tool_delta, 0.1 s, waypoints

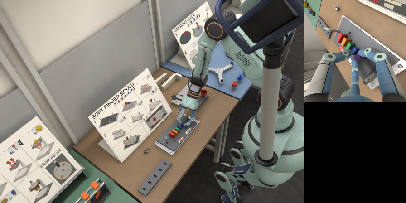R 30 1094 848, -43 73 -54, 44 69 58, 20, tips 0 -17 147, 16 9 147, -16 9 147. Base. Camera 1146, -9 73 68, 99 12 0

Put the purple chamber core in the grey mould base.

R500505504500500500486t500499499i496500498m506499497 B500501500
